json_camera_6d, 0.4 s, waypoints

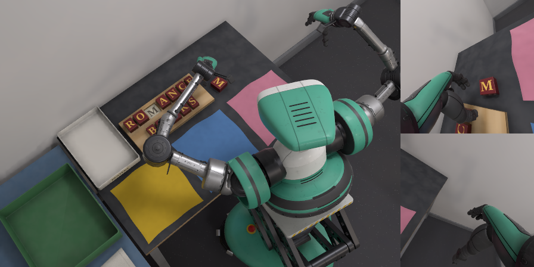R 455 -392 1662, 4 44 90, -47 -79 40, 96, tips 15 -12 123, 21 106 124, 4 106 125, -13 107 122, -28 104 102. L 30 -227 1710, -13 40 91, -28 87 -42, 59, tips 15 -10 124, 24 -84 126, 7 -83 125, -10 -40 66, -21 -39 60. Base. Camera 1520, -4 -44 -90
{"right": {"position": [0.455, -0.392, 1.662], "rotation": [-0.882, 0.437, -0.176, -0.470, -0.787, 0.401], "gripper": 0.096, "thumb": [0.015, -0.012, 0.123], "index": [0.021, 0.106, 0.124], "middle": [0.004, 0.106, 0.125], "ring": [-0.013, 0.107, 0.122], "little": [-0.028, 0.104, 0.102]}, "left": {"position": [0.030, -0.227, 1.710], "rotation": [0.952, 0.306, -0.002, -0.279, 0.866, -0.415], "gripper": 0.059, "thumb": [0.015, -0.010, 0.124], "index": [0.024, -0.084, 0.126], "middle": [0.007, -0.083, 0.125], "ring": [-0.010, -0.040, 0.066], "little": [-0.021, -0.039, 0.060]}, "base": [0.000, 0.000, 0.000]}

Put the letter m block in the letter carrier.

{"right": {"position": [0.455, -0.392, 1.662], "rotation": [-0.882, 0.437, -0.176, -0.469, -0.786, 0.401], "gripper": 0.096, "thumb": [0.015, -0.012, 0.123], "index": [0.021, 0.106, 0.124], "middle": [0.004, 0.106, 0.125], "ring": [-0.013, 0.107, 0.122], "little": [-0.028, 0.104, 0.102]}, "left": {"position": [0.075, -0.229, 1.722], "rotation": [0.749, 0.643, -0.158, -0.656, 0.688, -0.310], "gripper": 0.059, "thumb": [0.015, -0.009, 0.124], "index": [0.024, -0.084, 0.126], "middle": [0.007, -0.084, 0.125], "ring": [-0.010, -0.040, 0.066], "little": [-0.021, -0.039, 0.059]}, "base": [0.000, 0.000, 0.000]}
